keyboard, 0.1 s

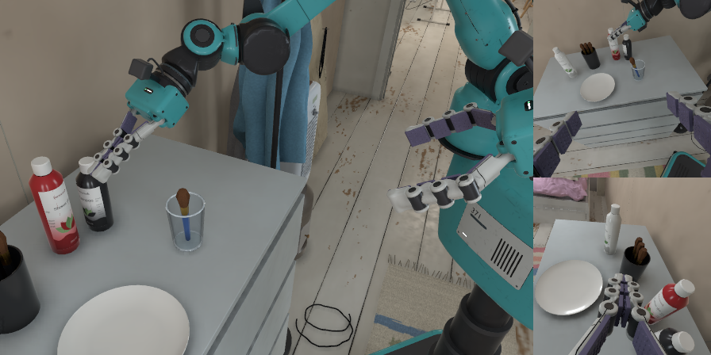R -229 406 551, -53 54 -65, -78 0 63, 0. L 164 281 409, -75 58 32, 37 -4 93, 116. Camera 1618, 3 60 80, 100 -5 0

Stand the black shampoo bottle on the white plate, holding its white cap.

R> w5 e1 z40
